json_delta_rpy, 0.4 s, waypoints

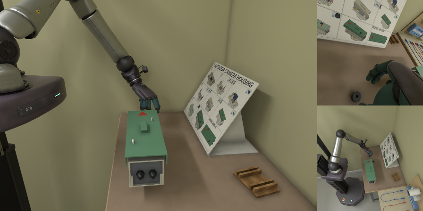R 372 391 77, 0 -1 -100, 90 -43 0, 48, tips 15 15 125, 24 78 125, 7 78 125, -10 40 66, -21 39 59. Base. Camera 586 -491 455, -18 92 -35, 98 19 0

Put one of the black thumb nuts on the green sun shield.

{"arm": {"position": {"x": -0.4, "y": -1.6, "z": -32.8}, "rotation": {"roll": 0.5, "pitch": -0.4, "yaw": 10.0}, "thumb": {"thumb_x": 0.0, "thumb_y": 0.1, "thumb_z": 0.0}, "index": {"index_x": 0.0, "index_y": -0.1, "index_z": 0.0}, "middle": {"middle_x": -0.1, "middle_y": 0.4, "middle_z": -0.3}, "ring": {"ring_x": -0.1, "ring_y": -0.3, "ring_z": -0.4}, "little": {"little_x": 0.3, "little_y": 0.0, "little_z": 0.2}}}
